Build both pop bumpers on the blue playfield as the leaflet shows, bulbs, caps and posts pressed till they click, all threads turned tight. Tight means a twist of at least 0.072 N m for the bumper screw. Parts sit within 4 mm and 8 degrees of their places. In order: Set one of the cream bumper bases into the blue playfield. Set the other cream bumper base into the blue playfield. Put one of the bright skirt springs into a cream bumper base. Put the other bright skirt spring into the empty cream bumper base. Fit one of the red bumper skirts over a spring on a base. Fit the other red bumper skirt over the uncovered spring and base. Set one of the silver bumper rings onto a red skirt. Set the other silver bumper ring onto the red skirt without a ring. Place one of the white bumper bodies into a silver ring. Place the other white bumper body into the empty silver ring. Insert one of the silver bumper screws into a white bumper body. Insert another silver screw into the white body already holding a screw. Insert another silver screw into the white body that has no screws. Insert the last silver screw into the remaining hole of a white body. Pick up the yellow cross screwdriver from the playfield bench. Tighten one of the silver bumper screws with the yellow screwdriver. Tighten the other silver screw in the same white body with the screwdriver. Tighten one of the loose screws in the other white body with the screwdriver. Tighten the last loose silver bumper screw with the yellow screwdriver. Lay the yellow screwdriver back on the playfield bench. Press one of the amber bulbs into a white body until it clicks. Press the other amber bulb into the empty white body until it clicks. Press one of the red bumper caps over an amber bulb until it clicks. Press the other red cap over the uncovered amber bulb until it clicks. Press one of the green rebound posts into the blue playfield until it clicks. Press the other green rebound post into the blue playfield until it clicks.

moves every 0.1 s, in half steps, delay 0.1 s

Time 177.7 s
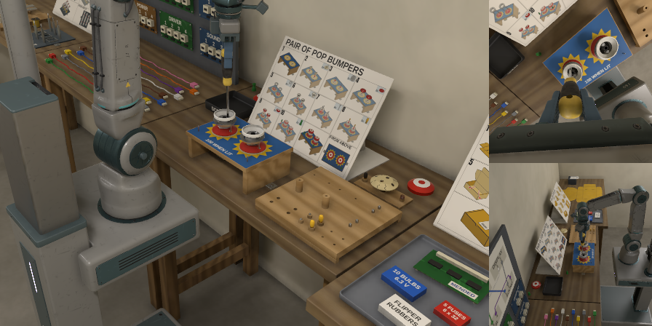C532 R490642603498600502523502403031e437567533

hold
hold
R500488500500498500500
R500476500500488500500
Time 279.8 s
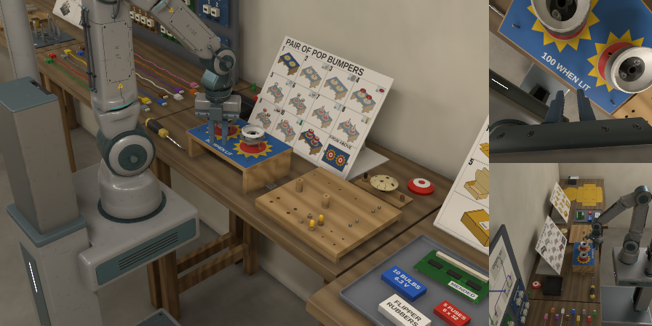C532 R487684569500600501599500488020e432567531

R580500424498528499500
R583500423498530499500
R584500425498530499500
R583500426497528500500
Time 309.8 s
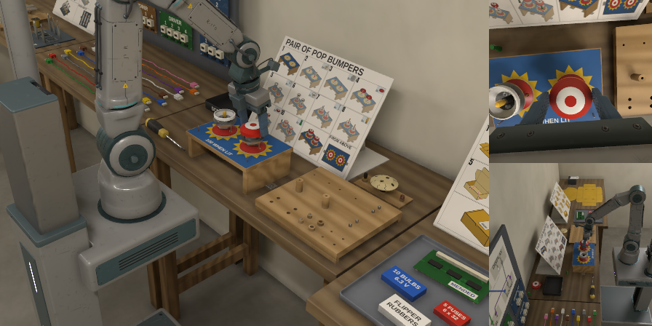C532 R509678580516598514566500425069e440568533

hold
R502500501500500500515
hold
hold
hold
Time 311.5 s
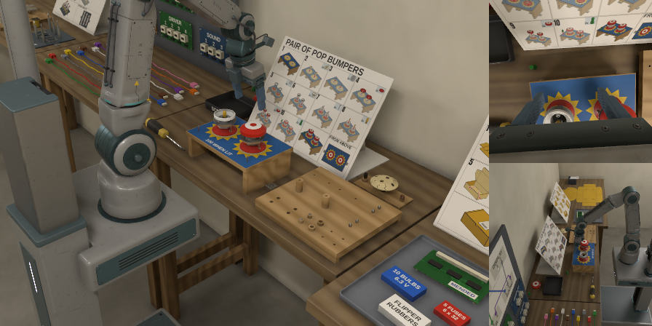C532 R506673610516598514565500424087e449569543

R488526607
R488526607498500499500
R488526607
R488524607
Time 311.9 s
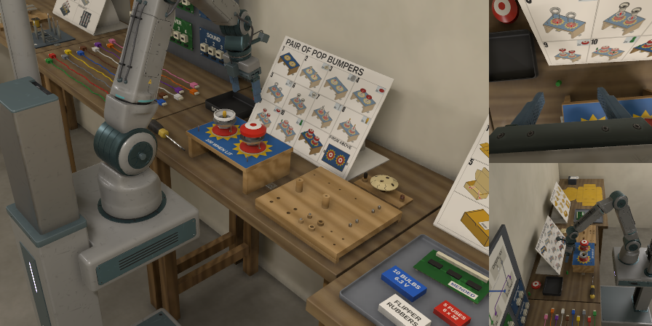C532 R503678633516598513565500424087e459575558

R488524607
R488526607
R488526607
R488526607
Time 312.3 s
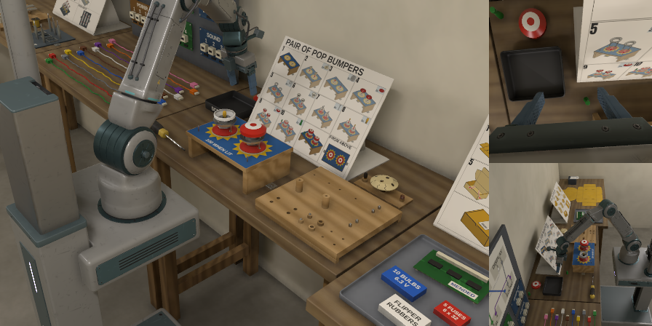C532 R500684657516598513565499424087e464585576

R492526606
R502526603
R516524592
R536522572
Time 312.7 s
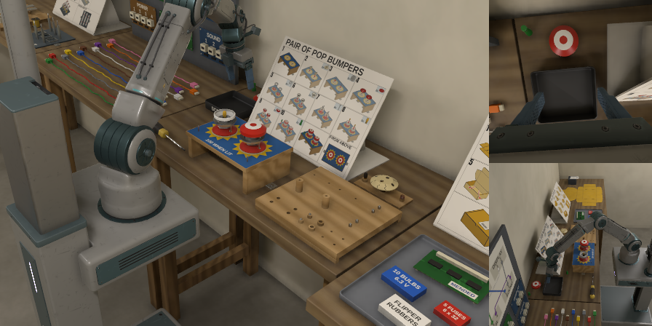C532 R499690680515598513565500424087e466600593

R553518552
R564516539
R568518531
R565524526
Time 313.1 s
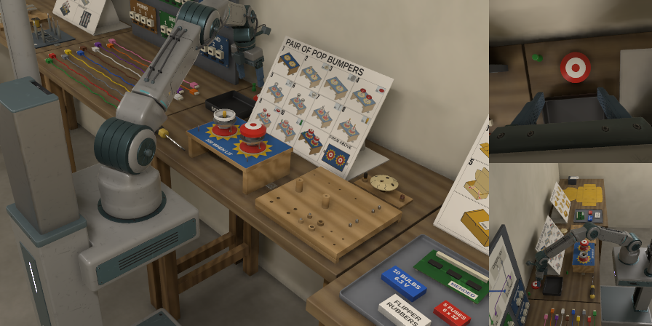C532 R509694693515598513565500424087e472617604

R551532520
R527538512501498498500
R509534505
R500518500
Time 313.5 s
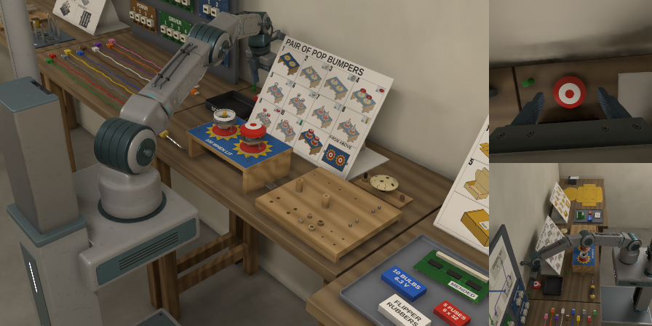C532 R520701697515598513566500424087e476631609

hold
hold
R496510499
R494524498
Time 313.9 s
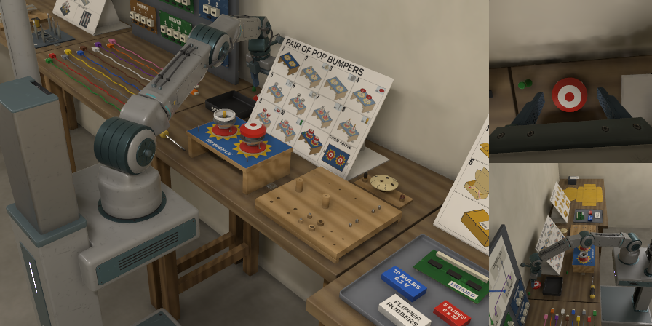C532 R520704697516598514566500425087e476632609

R496528499
R497528500
R497526500
R498520499
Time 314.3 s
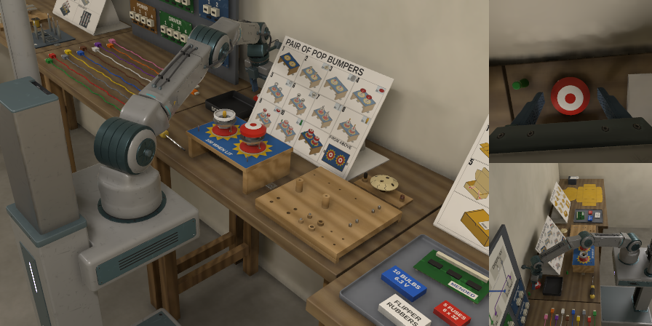C532 R519709697516598513566500425087e476633609

R500510500
hold
R500500500
R498500499500500500460
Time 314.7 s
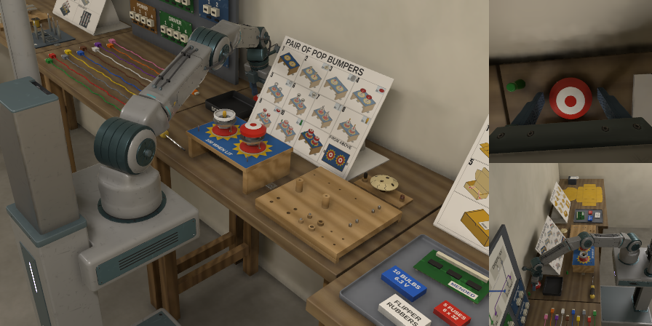C532 R518712697516598514566500425087e476634609

R500500500500500500460
R500500500500500500460
R500500500500500500490
R500496500500500500490
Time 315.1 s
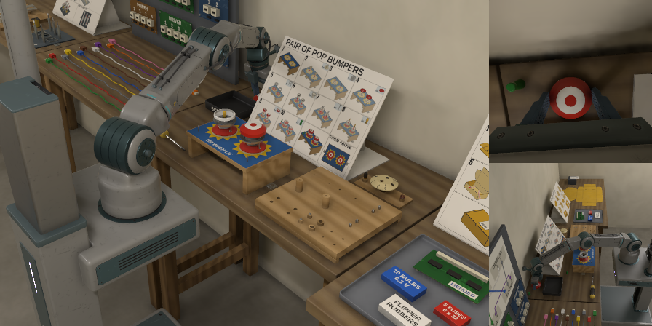C532 R518712697516598514566500425067e476634610

R500482500500500500490
R500464500
R498434499
R498412499
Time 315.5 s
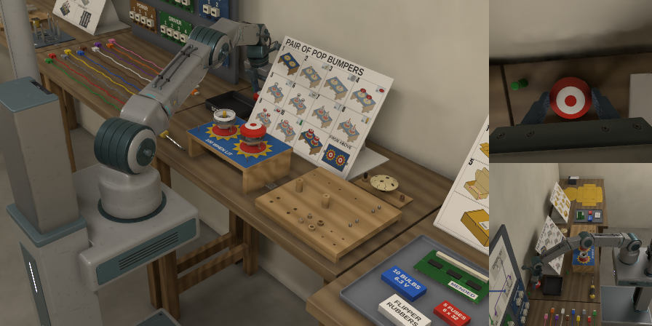C532 R518708697516598513566500425067e476632609

R500396497
R500394494
R494396479
R487406460
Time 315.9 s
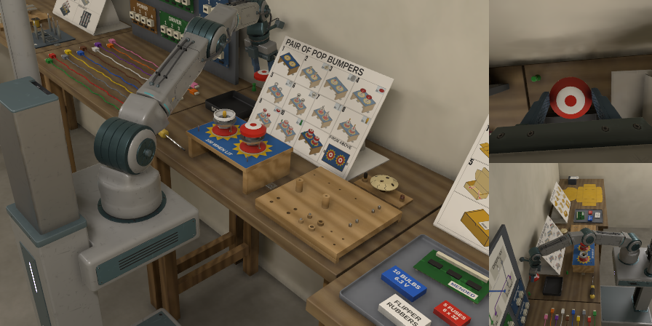C532 R518690697516598514566500425067e475625607

R480424434
R476450414e491382414
R472474400e486390407
R470492393
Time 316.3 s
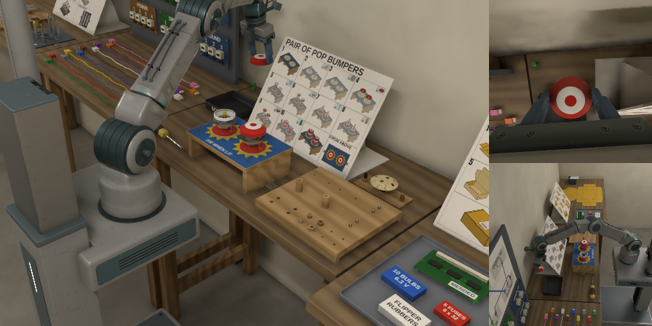C532 R514671684516598514566500425067e472603594

R467500394
R468502395
R468502395
R468502395
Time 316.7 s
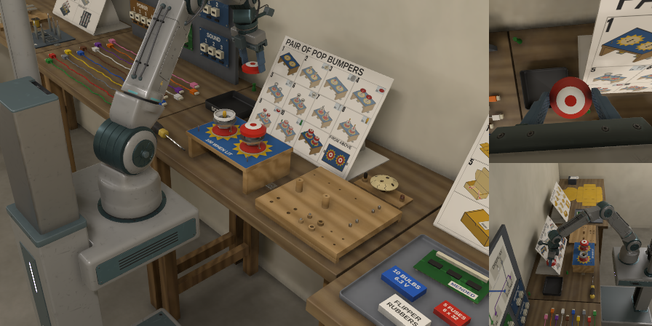C532 R507670661516598514566500425067e466585575

R467500394499502502500
R467500396
R468502395
R467502396
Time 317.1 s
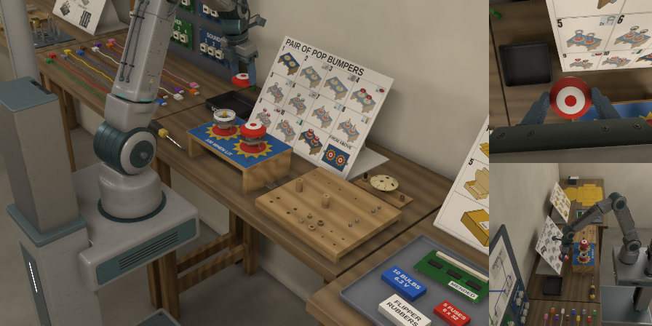C532 R500670638516598514565500424067e456574558

R467500396
R469500398
R471500405
R475502418
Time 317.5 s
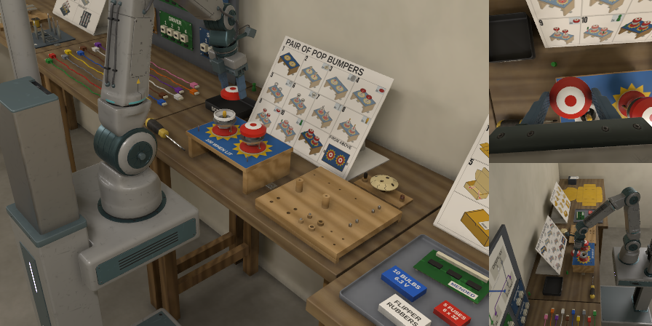C532 R493670616516598514565500424067e444568542

R484510445
R493516471
R498512490
hold
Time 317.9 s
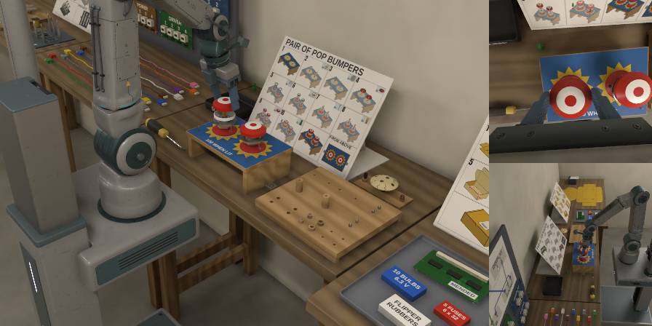C532 R490672603516598514565500424067e436567534

hold
R500500500
R500502500
R500506500
R499510502
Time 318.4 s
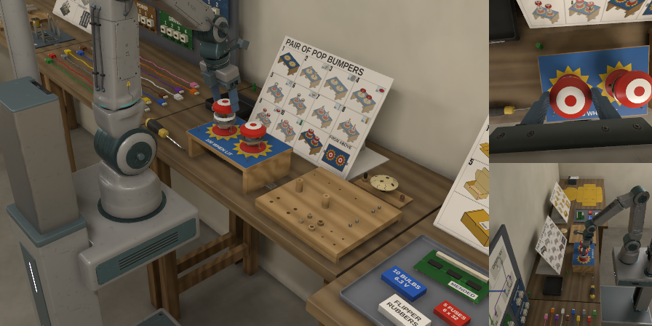C532 R489672602516598513565500424067e436567534

R499510502
R499510502
R499510502
R499512502
